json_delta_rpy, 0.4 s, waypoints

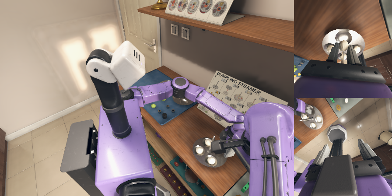R 369 -209 398, 0 0 -100, 0 -100 0, 94. L 510 17 97, -21 11 -97, -48 -88 0, 29. Base. Camera 121 -360 863, 7 75 -66, 98 -18 -10

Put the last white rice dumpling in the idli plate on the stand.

{"right": {"position": {"x": 0.1, "y": 0.4, "z": 0.0}}, "left": {"position": {"x": 0.7, "y": 1.5, "z": -21.4}, "grip": 0.29}}
